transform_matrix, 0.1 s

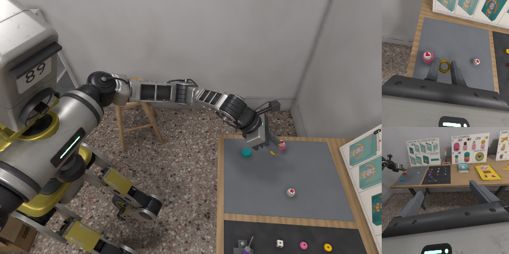R 260 -324 286, 89 34 -29, 39 -91 13, 110. L 615 289 76, 68 14 -72, 20 -98 0, 26. Base. Camera 568 -222 691, -29 60 -74, 93 37 -6
right matrix: 0.220 0.390 0.894 0.260 0.232 -0.911 0.340 -0.324 0.948 0.132 -0.291 0.286; gripper: 0.110
left matrix: 0.703 0.200 0.683 0.615 0.145 -0.980 0.137 0.289 0.697 0.003 -0.717 0.076; gripper: 0.026
base: 0.000 0.000 0.000

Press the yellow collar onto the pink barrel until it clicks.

left matrix: 0.702 0.202 0.682 0.616 0.145 -0.979 0.141 0.289 0.697 0.000 -0.717 0.076; gripper: 0.013
